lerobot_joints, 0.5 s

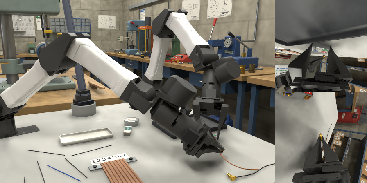R joints 34 55 69 0 82 79, 575 126 28, 60 57 -56, 34 45 83, 7. L joints 6 21 108 22 64 -39, 479 204 15, 38 -48 -79, 79 61 0, 51. Camera 930 -381 308, -80 56 -21, 58 82 -1
{"right_j1.pos": 34.0, "right_j2.pos": 55.4, "right_j3.pos": 68.5, "right_j4.pos": 0.3, "right_j5.pos": 82.2, "right_j6.pos": 79.4, "right_grip.pos": 9, "left_j1.pos": 6.2, "left_j2.pos": 21.3, "left_j3.pos": 108.3, "left_j4.pos": 21.9, "left_j5.pos": 64.0, "left_j6.pos": -39.2, "left_grip.pos": 68}

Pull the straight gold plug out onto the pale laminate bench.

{"right_j1.pos": 34.1, "right_j2.pos": 52.1, "right_j3.pos": 66.0, "right_j4.pos": 14.2, "right_j5.pos": 80.2, "right_j6.pos": 81.7, "right_grip.pos": 0, "left_j1.pos": 6.3, "left_j2.pos": 21.3, "left_j3.pos": 108.3, "left_j4.pos": 21.9, "left_j5.pos": 64.1, "left_j6.pos": -38.7, "left_grip.pos": 55}
